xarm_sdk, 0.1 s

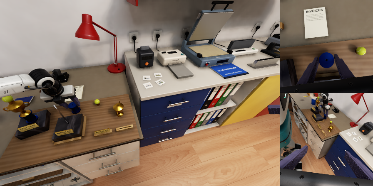R 271 -277 1078, 38 67 -64, 92 -37 15, 128. L 544 421 804, 31 11 -95, 34 -94 0, 54. Base. Camera 152 5 1298, 72 5 -69, 7 -100 0
right.set_servo_cartesian([271.5, -276.6, 1078.5, 166.7, -49.0, 78.1])
right.set_gripper_position(850)
left.set_servo_cartesian([543.6, 420.5, 803.6, -179.8, -19.0, 19.9])
left.set_gripper_position(356)
base.move(0.0, 0.0, 0.0)

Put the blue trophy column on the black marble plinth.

right.set_servo_cartesian([271.4, -276.8, 1078.4, 166.7, -49.0, 78.1])
left.set_servo_cartesian([543.5, 420.5, 803.6, -179.8, -19.1, 19.9])
left.set_gripper_position(57)
base.move(-0.1, 0.0, 0.0)
